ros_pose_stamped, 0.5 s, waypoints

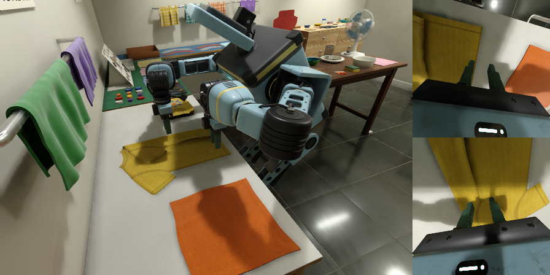R 508 27 882, 1 4 -100, 0 100 4, 35. L 354 190 872, -1 1 -100, 0 100 1, 31. Base. Camera 586 809 1349, -25 -79 -56, -94 33 -5
right_pose: {position: {x: 0.5079, y: 0.0273, z: 0.8816}, orientation: {x: -0.001, y: 1.000, z: 0.021, w: 0.004}}
right_gripper: {position: 0.0350}
left_pose: {position: {x: 0.3543, y: 0.1898, z: 0.8724}, orientation: {x: 0.001, y: -1.000, z: -0.003, w: 0.004}}
left_gripper: {position: 0.0310}
base: {forward: 0.0000, left: 0.0000, turn_left: 0.000}

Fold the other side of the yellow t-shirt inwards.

right_pose: {position: {x: 0.4182, y: 0.0198, z: 0.8737}, orientation: {x: -0.001, y: 1.000, z: 0.001, w: -0.001}}
left_pose: {position: {x: 0.4180, y: 0.2366, z: 0.8710}, orientation: {x: 0.001, y: -1.000, z: -0.007, w: 0.004}}
left_gripper: {position: 0.0360}
base: {forward: -0.0001, left: 0.0000, turn_left: 0.000}
